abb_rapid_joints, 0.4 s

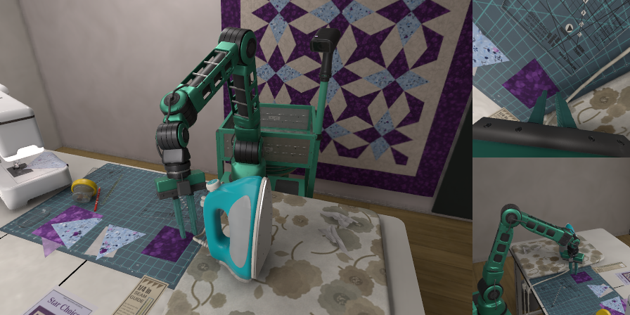R joints 1 13 -20 111 -24 45 -38, 798 -137 26, 21 15 -97, -60 80 0, 22. Camera 1387 133 575, -87 -19 -45, -21 98 -1
MoveAbsJ [1.0,13.0,-19.7,111.0,-24.3,44.8,-38.1], vmax, fine, tool0;
g_MoveTo 21.6;

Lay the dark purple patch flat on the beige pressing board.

MoveAbsJ [1.1,13.6,-19.8,111.8,-24.2,43.6,-38.9], vmax, fine, tool0;
g_MoveTo 11.6;
